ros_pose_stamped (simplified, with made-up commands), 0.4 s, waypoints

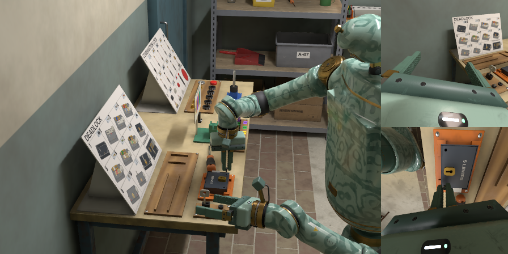R 443 -199 61, 0 0 -100, 100 -6 0, 8. L 579 177 179, 83 -56 -7, -55 -78 -30, 110. Base. Camera 813 1299 966, -15 -89 -44, -99 17 -1
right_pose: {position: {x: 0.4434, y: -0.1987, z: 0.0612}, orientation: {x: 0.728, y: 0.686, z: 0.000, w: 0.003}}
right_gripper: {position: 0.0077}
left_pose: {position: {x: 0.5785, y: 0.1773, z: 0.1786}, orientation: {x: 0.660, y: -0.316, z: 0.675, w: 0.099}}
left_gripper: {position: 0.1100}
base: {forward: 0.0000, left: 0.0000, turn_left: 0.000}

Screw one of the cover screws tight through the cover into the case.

right_pose: {position: {x: 0.4421, y: -0.2059, z: 0.0525}, orientation: {x: 0.706, y: 0.708, z: 0.000, w: 0.002}}
right_gripper: {position: 0.0000}
left_pose: {position: {x: 0.5787, y: 0.1774, z: 0.1786}, orientation: {x: 0.660, y: -0.315, z: 0.675, w: 0.098}}
base: {forward: 0.0000, left: -0.0002, turn_left: 0.000}
